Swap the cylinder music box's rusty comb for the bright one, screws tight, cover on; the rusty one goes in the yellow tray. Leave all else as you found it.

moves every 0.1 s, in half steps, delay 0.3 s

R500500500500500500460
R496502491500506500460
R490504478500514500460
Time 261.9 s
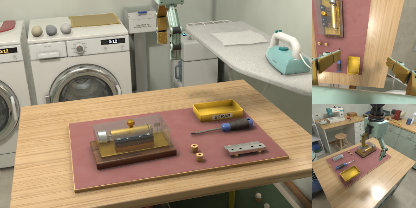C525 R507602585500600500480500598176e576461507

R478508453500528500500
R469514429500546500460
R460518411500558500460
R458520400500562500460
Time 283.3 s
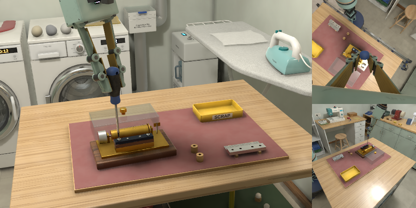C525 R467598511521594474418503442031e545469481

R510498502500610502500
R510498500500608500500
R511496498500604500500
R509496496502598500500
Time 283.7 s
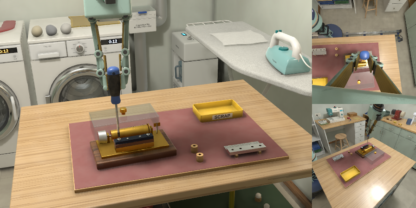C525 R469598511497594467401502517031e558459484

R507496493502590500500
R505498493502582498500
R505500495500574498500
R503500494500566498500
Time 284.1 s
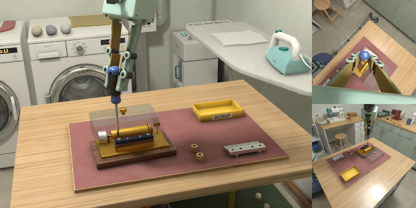C525 R471598511474594478439502579031e572448477

R501498494500562498500
R501498492500556498500
R501498494500548500500
R501498496500544500500
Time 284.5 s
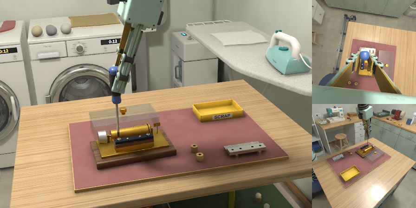C525 R472598509467594493486502599031e577442469

R499500496500544500500
R499500496500544498500
R499500496500542498500
R499500496500540500500
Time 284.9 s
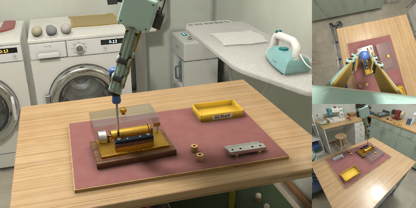C525 R472598508467594506525502597031e578440463

R499500496500540500500
R499498496500540500500
R498500498500542500500
R498500498500542498500
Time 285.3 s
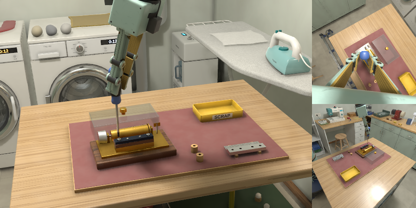C525 R472598507471594516553503585031e577439459

R496500497500542500500
R497500495502544500500
R497500495502548500500
R494500497500554498500
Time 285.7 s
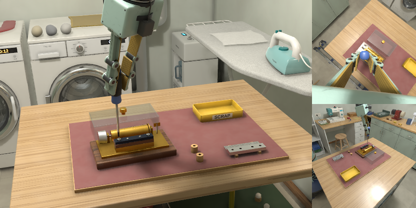C525 R471598507476595522574503567031e574440455

R496502499500556498500
R494500497500560500500
R494500497502568500500
R492502499500574500500
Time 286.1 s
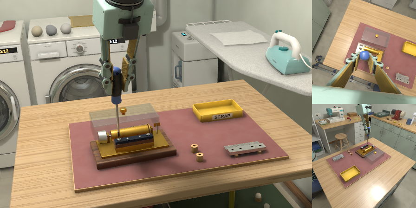C525 R470598506489595531596502529031e568443452

R490502500500582500500
R491500502500592500500
R491502502500594500500
R491502504500588498500
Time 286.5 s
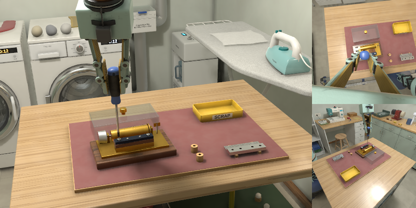C525 R469597506507595532596502471031e557449452

R493502505500572498500
R497506504500538500500
R502510500
R502510498502494502500
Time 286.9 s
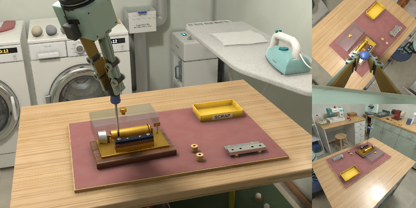C525 R467597507524594523566501425031e545460457

R500510498502490500500
R500508498500490500500
R500504500500488500500
R502504500498484502500
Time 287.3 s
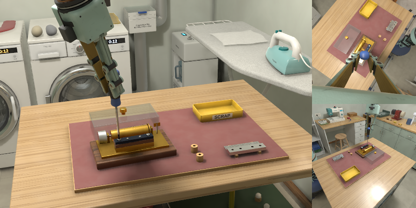C525 R467600507524594524566502425031e545460457

R502504500498476502500
R502506498500460500500
R505506497500440500500
R507506497500422500500
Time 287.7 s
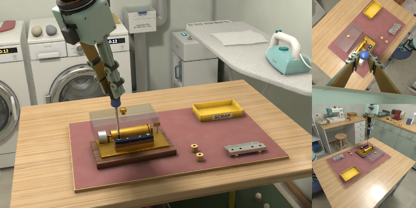C525 R468600506520594526575502433031e547458456

R508506500498412500500
R508506501496412497500
R508504501496418497500
R507504503498426498500
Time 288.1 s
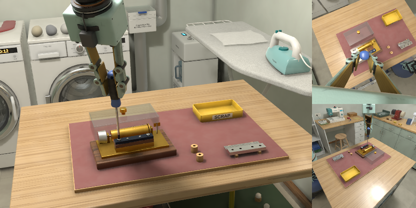C525 R469600506503594534598504482032e557449452

R506504503500434498500
R503504505501440496500
R503504505499446496500
R503504505498450498500
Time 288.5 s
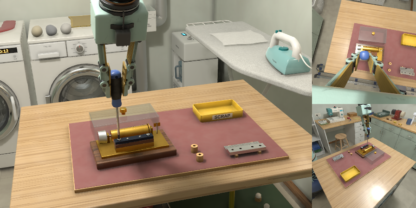C525 R471600506482594529590503544031e568443453

R503504505500454498500
R501504504500458498500
R501504504500460498500
R501504504500462498500
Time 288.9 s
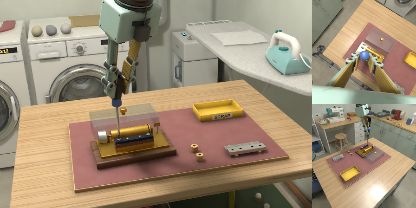C525 R472600507474594522571503571031e573440456

R501504504500462498500
R499504504502462498500
R499504504502462498500
R499504504502462498500
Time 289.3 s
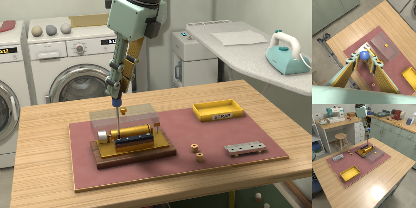C525 R472600508469594513547503588031e576440460

R499504504500460498500
R499504506500458498500
R499504506500454498500
R499504504502452498500
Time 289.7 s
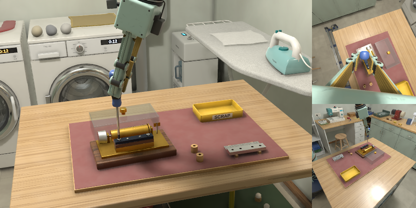C525 R472600508467594504518503598031e577441464

R499504504502446498500
R497504504502438500500
R497504506502432500500
R495504505502424500500
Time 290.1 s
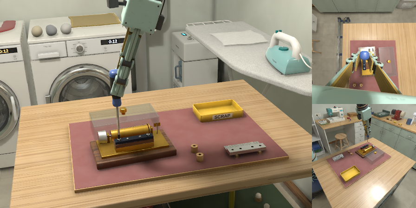C525 R472600509468594491481503598031e575443470

R493504505504418501500
R491504504502414500500
R489504502502410500500
R490504500502408502500
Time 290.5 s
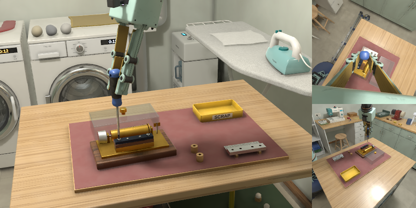C525 R471600511477594475431503573031e569450479

R488504498502408502500
R491504496502408502500
R491504496502408502500
R491502494502408502500
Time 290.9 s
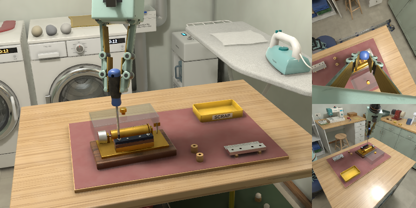C525 R470600512499594466401503513031e556461485

R491502492501410504500
R493502493502420502500
R495502495500438502500
R498502498500466502500
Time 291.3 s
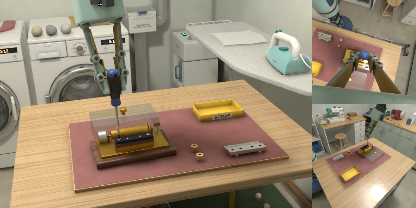C525 R468600511520594473416503446031e544470483

hold
hold
R498502500500500502500
hold
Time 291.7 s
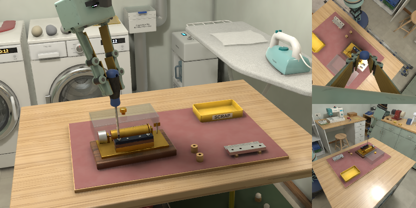C525 R467600510527594480435502424031e541472479

hold
R500500500500504500500
R502496502500506502500
R502492502
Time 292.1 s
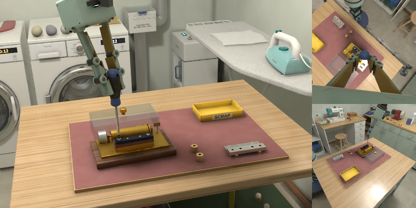C525 R467600510527594480435502424031e541472479

R500486500500508500500
R500488500500532498500
R502492500500560498500
R507496503500586500500
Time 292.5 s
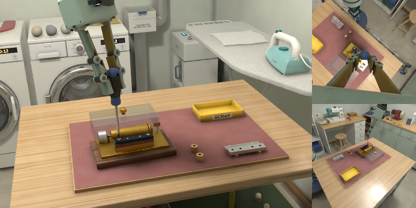C525 R467599511525594479432502427031e542471480

R509498506500600500500
R509498504500608502500
R510498502500610502500
R512496500500608502500
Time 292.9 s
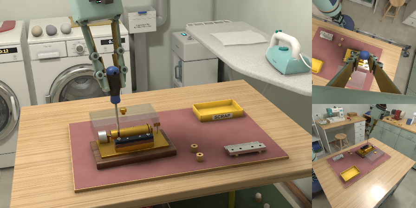C525 R468598511511594469403504476031e550466484

R511496498500604500500
R509496496502598500500
R507498493502592498500
R507498493502586498500
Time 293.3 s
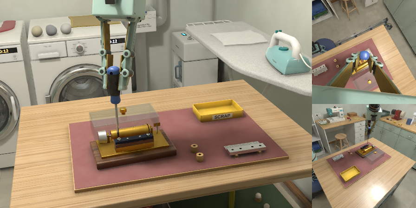C525 R470598511485594470415503553031e565453482

R505498493500576498500
R503498493500566498500
R501498494500562498500
R501500494500556500500
